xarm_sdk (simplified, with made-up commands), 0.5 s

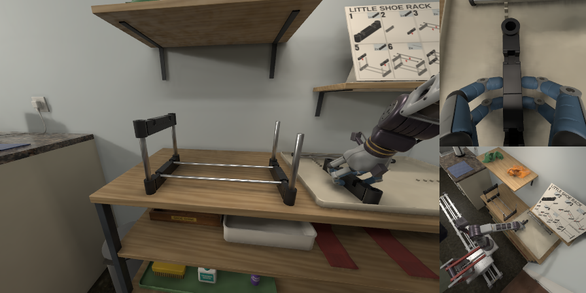R 801 -155 18, 49 0 -87, -1 -100 0, 24, tips 18 -20 131, 18 20 130, -18 20 131, -18 -20 131. Base. Head 7 18. Camera 327 201 271, 94 11 -31, 12 -99 0
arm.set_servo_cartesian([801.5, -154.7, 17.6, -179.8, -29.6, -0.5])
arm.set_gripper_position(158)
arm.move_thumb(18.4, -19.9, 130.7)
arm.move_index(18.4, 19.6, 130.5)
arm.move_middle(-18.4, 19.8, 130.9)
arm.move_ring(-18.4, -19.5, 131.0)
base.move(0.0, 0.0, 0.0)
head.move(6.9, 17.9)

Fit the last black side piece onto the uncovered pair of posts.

arm.set_servo_cartesian([801.5, -154.7, 26.2, -179.8, -29.4, -0.5])
arm.set_gripper_position(40)
arm.move_thumb(18.4, -11.3, 126.3)
arm.move_index(18.4, 5.3, 123.4)
arm.move_middle(-18.4, 4.6, 123.3)
arm.move_ring(-18.4, -3.3, 122.5)
base.move(0.0, 0.1, 0.0)
head.move(6.8, 18.0)
